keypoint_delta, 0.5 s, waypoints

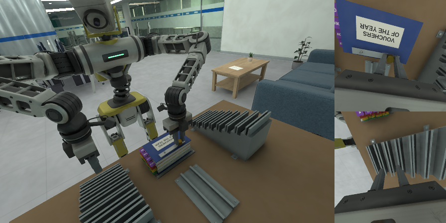R -261 362 298, 0 100 0, 60 0 -80, 32. L 3 444 464, -1 100 0, 82 0 58, 21. Base. Camera 544, -6 54 84, 99 11 0

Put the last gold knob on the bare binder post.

R500500500500500500500500500 L500500499487500477514500525 B500500500
